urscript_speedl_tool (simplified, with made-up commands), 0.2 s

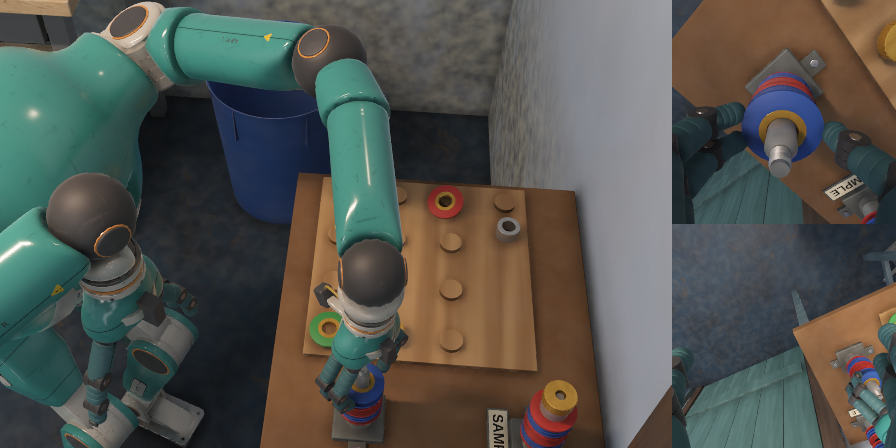R -196 790 433, 0 100 0, 47 0 88, 126, tips 0 -75 146, 12 74 147, -12 74 147. L 44 973 499, -1 100 -2, 75 2 66, 53, tips 0 35 146, 12 -35 147, -12 -34 147. Base. Camera 1089, 1 79 61, 100 -1 0

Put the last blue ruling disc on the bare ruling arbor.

right: speedl(in_tool([0.000, 0.000, 0.000, 0.00, 0.00, 0.00]), a=5)
right: rq_move(0)
right: set_thumb([0.000, 0.000, 0.000])
right: set_index([0.000, 0.000, 0.000])
right: set_middle([0.000, 0.000, 0.000])
left: speedl(in_tool([0.001, 0.003, -0.113, 0.00, 0.00, 0.00]), a=5)
left: rq_move(137)
left: set_thumb([0.000, 0.017, 0.001])
left: set_index([0.000, -0.015, 0.001])
left: set_middle([0.000, -0.015, 0.001])
set_base([0.000, 0.000, 0.00])
